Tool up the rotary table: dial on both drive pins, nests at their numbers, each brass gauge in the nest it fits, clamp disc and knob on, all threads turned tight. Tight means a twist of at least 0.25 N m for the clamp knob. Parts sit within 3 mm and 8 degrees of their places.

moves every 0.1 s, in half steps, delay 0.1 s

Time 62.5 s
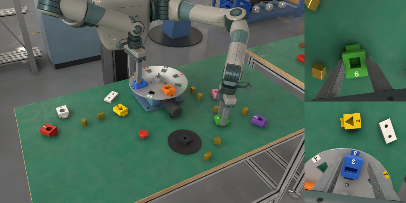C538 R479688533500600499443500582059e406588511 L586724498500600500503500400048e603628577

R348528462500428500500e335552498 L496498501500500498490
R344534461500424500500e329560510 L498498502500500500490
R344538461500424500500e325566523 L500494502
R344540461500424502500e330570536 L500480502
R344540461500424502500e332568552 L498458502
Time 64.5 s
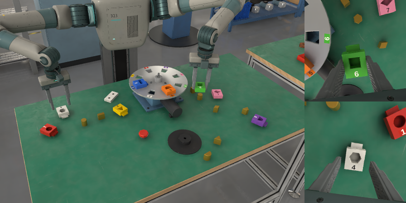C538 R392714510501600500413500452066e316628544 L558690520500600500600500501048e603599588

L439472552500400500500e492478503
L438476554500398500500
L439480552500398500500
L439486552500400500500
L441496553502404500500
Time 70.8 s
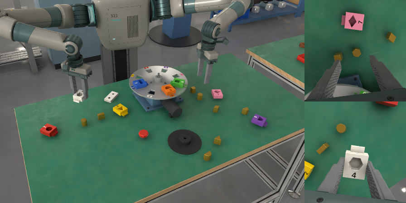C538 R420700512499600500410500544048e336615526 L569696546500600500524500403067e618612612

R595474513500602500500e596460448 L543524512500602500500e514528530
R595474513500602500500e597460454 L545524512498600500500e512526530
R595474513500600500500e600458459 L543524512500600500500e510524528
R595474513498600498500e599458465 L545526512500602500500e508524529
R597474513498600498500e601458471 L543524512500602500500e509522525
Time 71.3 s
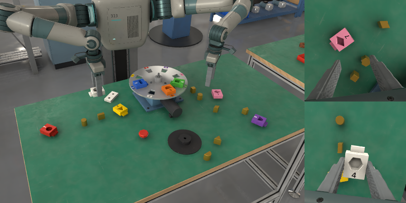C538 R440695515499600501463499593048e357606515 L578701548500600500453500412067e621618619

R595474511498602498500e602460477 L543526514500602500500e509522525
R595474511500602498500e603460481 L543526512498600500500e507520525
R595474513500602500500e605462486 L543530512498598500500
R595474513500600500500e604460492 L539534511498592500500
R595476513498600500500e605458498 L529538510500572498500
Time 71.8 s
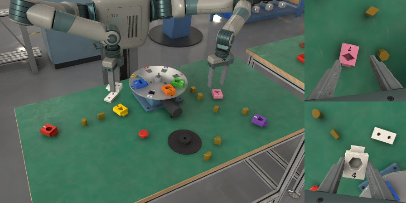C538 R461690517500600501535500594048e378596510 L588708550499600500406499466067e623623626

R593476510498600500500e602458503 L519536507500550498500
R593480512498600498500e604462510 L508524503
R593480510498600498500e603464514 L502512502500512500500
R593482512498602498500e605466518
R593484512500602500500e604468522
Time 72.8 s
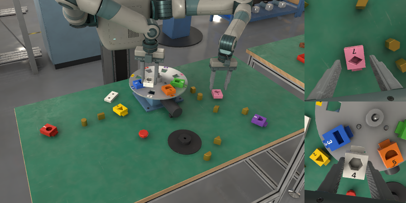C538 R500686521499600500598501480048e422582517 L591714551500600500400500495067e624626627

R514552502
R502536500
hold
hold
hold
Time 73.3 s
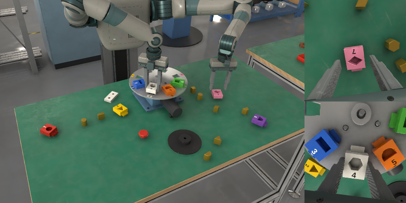C538 R503695521500600500595500468048e429585516 L591714551500600500400500495067e624626627

hold
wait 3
R496498501 L494496501
R494498501
hold
hold
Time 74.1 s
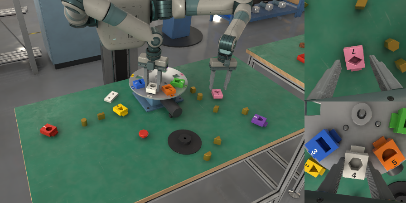C538 R503695521500600500595500468048e428585516 L591714551500600500400500495067e624626627

hold
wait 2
R496502503
R496506503498500500500
R496510503
R498510502
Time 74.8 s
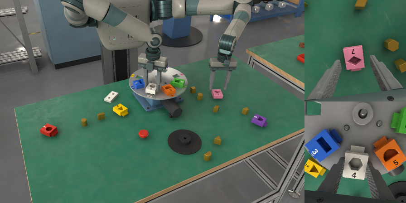C538 R502696521500600500595500468048e428585516 L591714551500600500400500495067e624626627

R498510502
R498510502
R498512502
R498510502
hold
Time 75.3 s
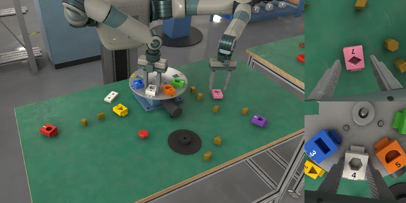C538 R502698521500600499595500468048e429586516 L591714551500600500400500495067e624626627

L498498500
hold
hold
hold
R498502502502500500511 L500518502
R498498502 L502538500500502498500
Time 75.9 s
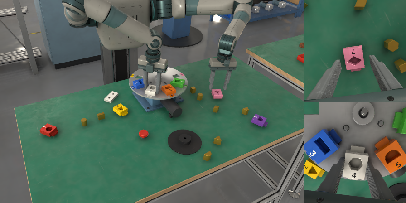C538 R502698521500600499595500468048e429587516 L591714551500600500400500495067e624626627

L504552501
R498492502 L502550502
R498478502 L500534502
R496462503500498500500 L497516504498500500460
R484444500500490500500 L498504502498500500460
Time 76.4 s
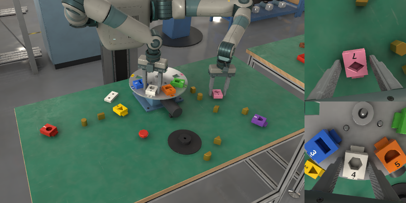C538 R502697521500600500595500468059e429587516 L592723551500600500400500496067e624629625

R466438498500476500500 L498498502498500500460
R439452490500452500500 L498498502500500500490
R411474486500430500507 L498498502500500500490
R391496482500414500500e391520473 L496498501500500500490
R381508482500408500500e384530475 L496496501
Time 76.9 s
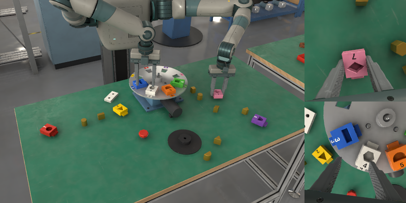C538 R492688520500600500600500498066e417583515 L592723551500600500400500496048e624630625

R387518483500412500500e390536477 L498480502
R397528484500418500500e402542481 L498458502
R415548489500432502500 L492426501500494500500
R431568491500446502500 L482404502500484500500
R442590492500456502500 L457398506502458500500e493460491
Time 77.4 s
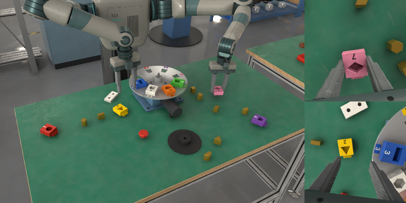C538 R471694516500600500584500554066e394590510 L591716551500600499400500494048e624628627

R452602494500464500500 L430404511502432500500e490452481
R464592495500474500500 L410416512502412498500
R476572497500484500500 L399426515502402498500
R490542501 L395434516500398500500
L395438518500396502500e479452449
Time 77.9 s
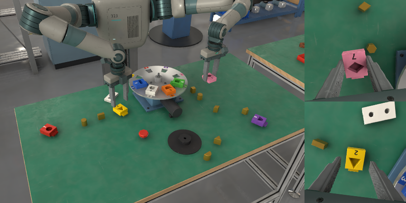C538 R463712515500600500571500571066e389603506 L575698553501600500418501443048e622619623

L395442518500396502500e473444444
L393448516500396502500e470440440
L393456516500396502500e464440437
L393466514502396502500
L393476516502396502500
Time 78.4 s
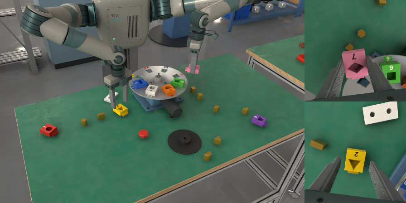C538 R463714515499600500570500571066e390604505 L554687556501600500479500402048e617607612

L397488515500400500500
L411512515500414500500e455464428
R498498502 L432536511500434500500e464482435
L459552507500460502500e478508451
L479554503500480502500e493522465
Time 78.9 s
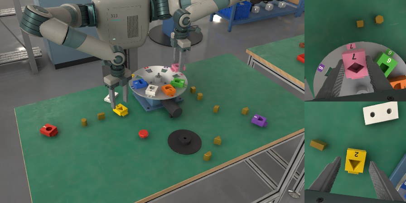C538 R463714515500600500570500571066e390605505 L535688558501600501540500408048e607598597

L494538503
hold
hold
hold
hold
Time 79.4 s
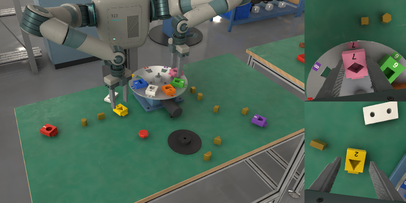C538 R463713515500600500570500571066e389604505 L534695559500600501545501411048e607601593

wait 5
L500500500
L500504500
L500508500498502500500
L500510502
L498512502
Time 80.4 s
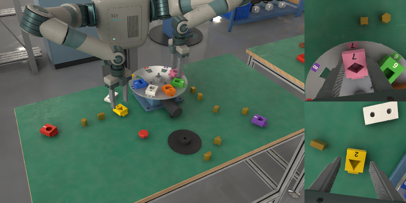C538 R463714515500600500570500571066e389604505 L534696558500600500544500410048e607601593

L498512502
L498512502
L500512502
L500508502
hold
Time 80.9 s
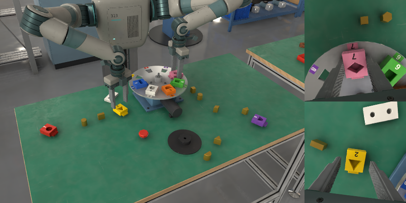C538 R463713515500600500570500571066e389604505 L534698558500600500544500410048e607603592

hold
R500510498 L500504502500500500511
R502522498500500498500 L500500502
R502536498
R502542498 L498492502
R500540500 L498476502
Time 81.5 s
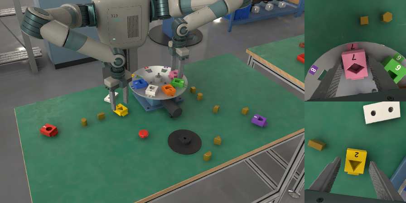C538 R463717514500600500570500571066e390607504 L534699558500600500544500410059e607603592

R500534502e515524492 L500460500
R500522502e513512496 L513444490500504500500
R500510502500500500460 L533440476500512500500
R500502502500500500460 L567456452500522500500e519500543
R498500502500500500460 L594480430500532500507e525520540
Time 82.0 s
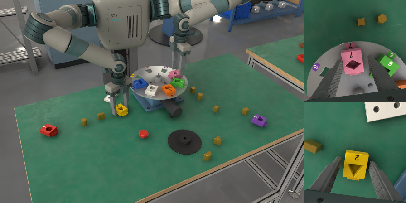C538 R463723514500600500570500571051e392611503 L536691557500600500542500409059e608600596

R498500502500500500490 L614502414500538500500e526536530
R498498500500500500490 L623516409500542500500e522544517
R498498500500500500490 L627524408500544498500e517544506
R498496502 L627528406498544498500e511540495
R498482502 L627530406498544498500
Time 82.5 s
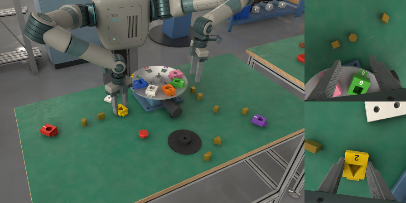C538 R463723514500600500570500571048e392611503 L559690539499600501516501401066e613606603

R500462502 L625532406498544498500
R499430504 L625532406498544498500
R503400508500498500500 L625532406496542497500
R509376521500494500500e488424527 L625532406496542497500e481532445
R517366537500488500500e498418532 L625532408496542497500
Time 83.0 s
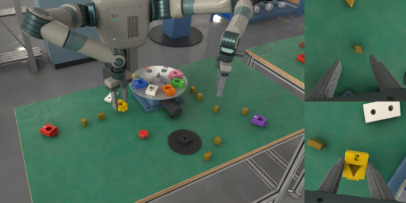C538 R464714514500600500570500571048e390605505 L586697519499600501485501401066e614614599

R520376545500486500500e506424531 L616536412498540498500
R523396552500484500500 L603538421498536498500
R530424562502480500500 L576542441499528496500
R538446578502476500500 L550538460497518496500
R549462599502470500500 L525528481
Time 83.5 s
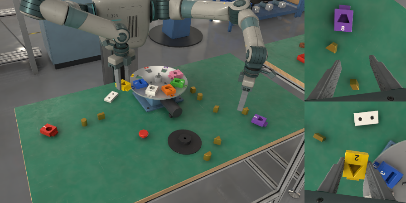C538 R468690523500600500563500578048e391589511 L609705502498600501459500409066e609622586

R559472617500464500500
R562484623500462500500e609472514 L500502498498502498500
R561498619500462500500
R548522597502470500500
R533542571502478498500
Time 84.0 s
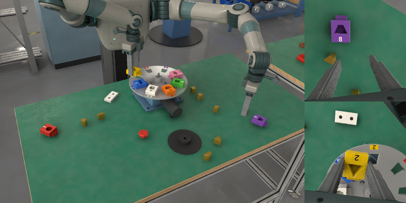C538 R481685546500600499541501591048e410582514 L613708499500600500455500411066e608624583

R517552541502488498500
R506550519
R499534508
R497516504
hold
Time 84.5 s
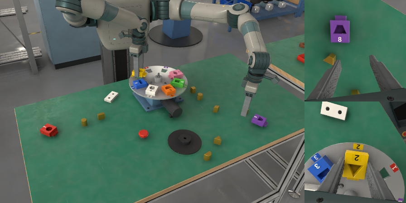C538 R485694555500600500532500595048e423587514 L613708499500600500455500411066e607624583

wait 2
L498498502
hold
R500500502
R502504502500498500500
R502508502
R500510502
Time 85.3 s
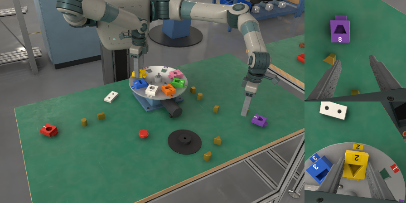C538 R485695555500600500532500595048e423588513 L613708499500600500455500411066e607624583

R498512502
R498512502
R498512502
R498512500
R498508500
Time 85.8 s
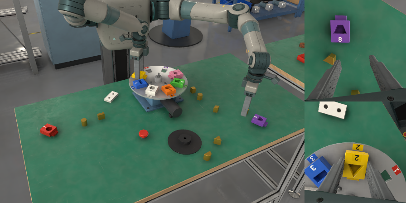C538 R486698555500600500531500595048e425589513 L613708499500600500455500411066e607624583

hold
hold
R498504500498500500511
R498500502
hold
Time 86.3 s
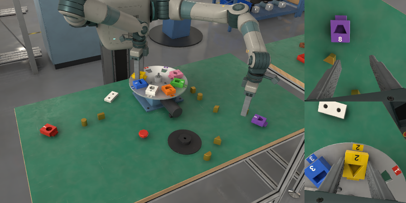C538 R486698555500600500531500595049e425590513 L613708499500600500455500411066e607624583

R498492502e499492504
R498478502
R496462499
R485446488
R468440470
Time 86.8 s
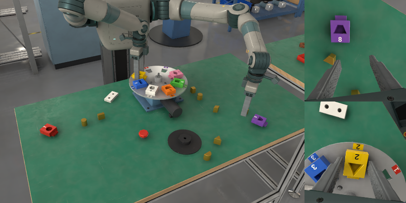C538 R486696555500600500531500595059e424587514 L613708499500600500455500411066e607624583

R439452442
R416474416500500500507e367508484
R398496398500498500500e351526482
R391508391e346538488
R390514389e349546494
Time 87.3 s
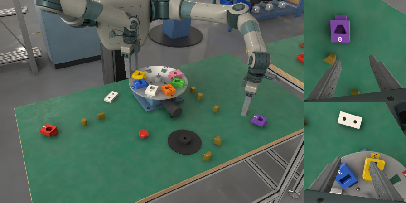C538 R474688542501600500531500595066e402586512 L613708499500600500455500411066e607624583

R390516389e356548503
R390516387e365550511
R390516387e373550517
R388518386500498502500e382548523
R390518387e396546525
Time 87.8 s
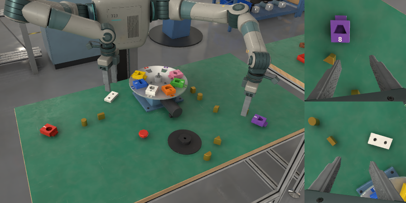C538 R451691518501600500530500595066e371596513 L613708499500600500455500411066e608624583

R390516387e408544526
R390516387e418546525
R390516385e430540525
R390516385498498502500e441538522
R390516385e453534518
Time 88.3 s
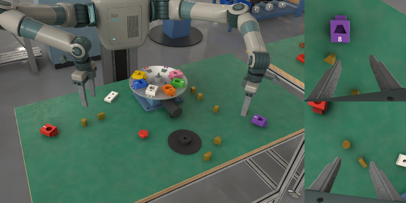C538 R428695494501600501530499596066e350605519 L612708499500600500455500411066e608624583

R392516387e464532513
R392516387e475530509
R392516385e486530502
R392514385498498500500e495530495
R392514385e506526489
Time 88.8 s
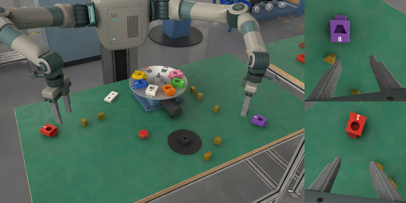C538 R406699470500600501529499596066e341612522 L612708499500600500455500411066e608624583

R392514385
R394516387
R401520392
R412524404
R435528427
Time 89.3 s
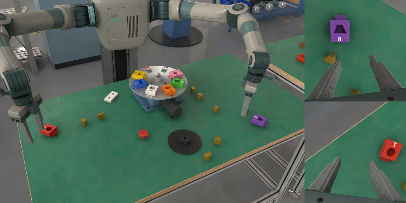C538 R383703446501600501528498596066e343618520 L612708499500600500455500411066e608624583

R458530452
R481520475496498501500
R493510489
hold
hold
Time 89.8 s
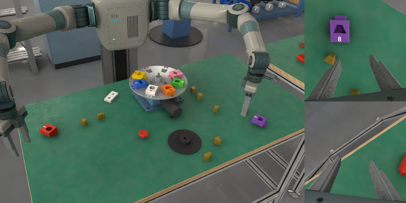C538 R373708436501600500527499596066e348624516 L612708499500600500455500411066e608624583

hold
hold
R502498502
R504496503
R506496503
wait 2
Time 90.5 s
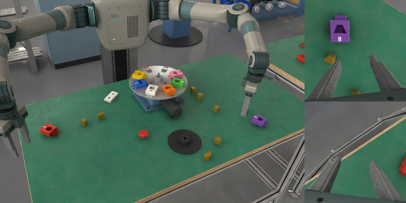C538 R374708435500600500527500596066e348624516 L612708499500600500455500411066e608624583

hold
B500501500
B498507496
B495519490
B492533484
